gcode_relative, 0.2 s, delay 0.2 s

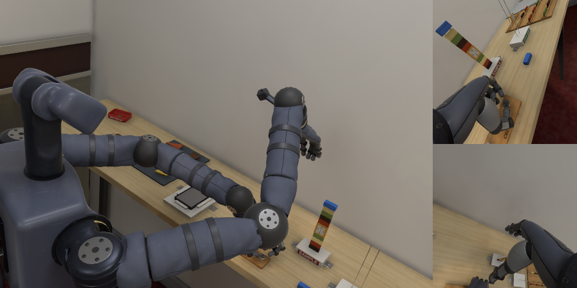R 666 -171 284, 0 0 -100, 100 0 0, 96, tips 15 -12 123, 21 106 124, 4 106 125, -13 107 122, -28 104 102. L 564 -238 14, 0 0 -100, -90 44 0, 15, tips 17 -26 107, 17 -68 108, 6 -43 74, -10 -40 66, -22 -39 60. Camera -199 -741 855, 61 62 -49, 76 -62 16

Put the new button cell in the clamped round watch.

T2 G91 G1 X0.0 Y-0.3 Z-0.4 A0.0 B0.0 C0.0 S8.5
T2 M100 (thumb) 0.0 -5.0 0.0
T2 M100 (index) 0.0 5.1 0.0
